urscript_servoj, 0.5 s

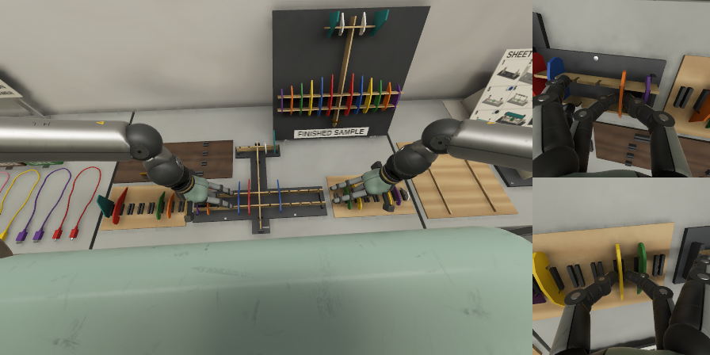R joints 86 76 -118 122 -57 -11 40, 354 -342 32, 0 14 -99, 0 99 14, 8, tips 0 -14 145, 23 101 131, 0 12 147, -23 98 133. L joints 86 50 -116 129 -59 -18 72, 355 177 48, 1 -15 -99, 1 99 -15, 0, tips 0 9 144, 23 -78 144, 0 -7 146, -23 -79 145. Torso joints 744. Base. Camera 116 -5 683, 45 -3 -89, -6 -100 0
servoj([1.5003, 1.3295, -2.0554, 2.1227, -0.9983, -0.1899, 0.7016]) # right
rq_move(239) # right
set_thumb([0.000, -0.014, 0.145]) # right
set_index([0.023, 0.101, 0.131]) # right
set_middle([0.000, 0.012, 0.147]) # right
set_ring([-0.023, 0.098, 0.133]) # right
servoj([1.4978, 0.8736, -2.0269, 2.2431, -1.0273, -0.3165, 1.2535]) # left
rq_move(255) # left
set_thumb([0.000, 0.009, 0.144]) # left
set_index([0.023, -0.078, 0.144]) # left
set_middle([0.000, -0.007, 0.146]) # left
set_ring([-0.023, -0.079, 0.145]) # left
set_torso([0.744])
set_base([0.000, 0.000, 0.0000])

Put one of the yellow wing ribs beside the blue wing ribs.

servoj([1.5016, 1.3335, -2.0547, 2.1243, -1.0003, -0.1892, 0.6993]) # right
rq_move(255) # right
set_thumb([0.000, -0.008, 0.145]) # right
set_index([0.023, 0.102, 0.129]) # right
set_middle([0.000, 0.002, 0.144]) # right
set_ring([-0.023, 0.103, 0.129]) # right
servoj([1.4973, 0.8726, -2.0269, 2.2433, -1.0272, -0.3168, 1.2551]) # left
rq_move(239) # left
set_thumb([0.000, 0.015, 0.144]) # left
set_index([0.023, -0.081, 0.143]) # left
set_middle([0.000, -0.013, 0.147]) # left
set_ring([-0.023, -0.082, 0.144]) # left
set_base([0.000, 0.000, 0.0001])
